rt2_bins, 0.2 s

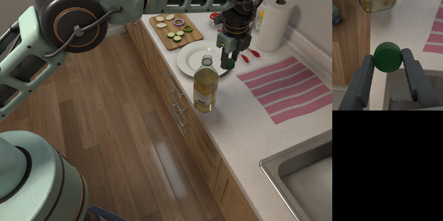R 570 -487 295, 2 3 -100, 88 -47 0, 35. Camera 18 -566 821, 50 30 -81, 39 -92 -9

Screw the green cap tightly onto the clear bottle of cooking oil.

0 138 154 130 119 133 171 173
